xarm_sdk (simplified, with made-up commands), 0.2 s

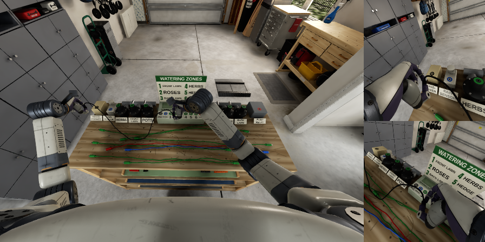R 517 38 1035, -12 32 -94, 96 27 -3, 1, tips 23 36 107, 18 59 108, 7 45 62, -10 44 56, -22 42 51. L 579 526 1025, 32 -17 -93, -75 -64 -15, 2, tips 18 -36 106, 20 -59 109, 7 -45 63, -10 -43 56, -22 -42 51. Base. Head 0 53. Camera 124 0 1523, 60 0 -80, 0 -100 0
right.set_servo_cartesian([516.8, 37.5, 1034.8, -177.9, -19.7, 105.0])
right.set_gripper_position(6)
right.move_thumb(23.4, 36.2, 107.0)
right.move_index(18.1, 59.2, 108.5)
right.move_middle(6.8, 44.7, 62.5)
right.move_ring(-10.0, 43.6, 55.5)
right.move_little(-22.4, 42.4, 50.7)
left.set_servo_cartesian([579.0, 526.2, 1025.1, -171.0, -19.5, -52.5])
left.set_gripper_position(15)
left.move_thumb(18.5, -35.5, 106.1)
left.move_index(19.6, -59.4, 108.8)
left.move_middle(6.9, -45.0, 62.7)
left.move_ring(-9.8, -43.2, 56.0)
left.move_little(-21.8, -41.7, 50.6)
base.move(0.0, 0.0, 0.0)
head.move(-0.1, 53.0)

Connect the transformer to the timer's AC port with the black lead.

right.set_servo_cartesian([546.7, 81.5, 1023.5, -179.5, -28.5, 106.8])
right.set_gripper_position(0)
right.move_thumb(23.9, 64.6, 83.2)
right.move_index(25.1, 31.9, 87.4)
right.move_middle(6.8, 45.2, 62.1)
right.move_ring(-10.1, 43.2, 55.1)
right.move_little(-22.0, 42.3, 50.9)
left.set_servo_cartesian([608.6, 541.7, 1017.7, -172.9, -27.0, -48.3])
left.set_gripper_position(0)
left.move_thumb(22.6, -60.0, 89.7)
left.move_index(24.1, -35.4, 90.7)
left.move_middle(6.9, -45.0, 62.8)
left.move_ring(-9.9, -43.3, 56.1)
left.move_little(-21.7, -42.6, 50.0)
base.move(0.0, 0.1, 0.0)
